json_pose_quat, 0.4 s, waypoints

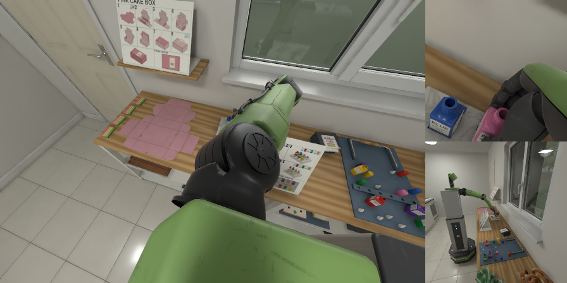R 107 -744 836, 21 1 -98, 5 -100 0, 29, tips 15 24 124, 23 68 125, 6 68 125, -10 43 56. Base. Head -72 56. Camera 72 -68 1541, 17 -53 -83, -95 -31 0
{"arm": {"position": [0.107, -0.744, 0.836], "rotation": [0.004, -0.994, -0.024, -0.106], "gripper": 0.029, "thumb": [0.015, 0.024, 0.124], "index": [0.023, 0.068, 0.125], "middle": [0.006, 0.068, 0.125], "ring": [-0.010, 0.043, 0.056]}, "base": [0.000, 0.000, 0.000], "head": [-1.257, 0.977]}

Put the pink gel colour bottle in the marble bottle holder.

{"arm": {"position": [0.106, -0.743, 0.817], "rotation": [-0.009, -0.993, -0.025, -0.118], "gripper": 0.012, "thumb": [0.021, 0.069, 0.103], "index": [0.021, 0.045, 0.117], "middle": [0.005, 0.045, 0.115]}}
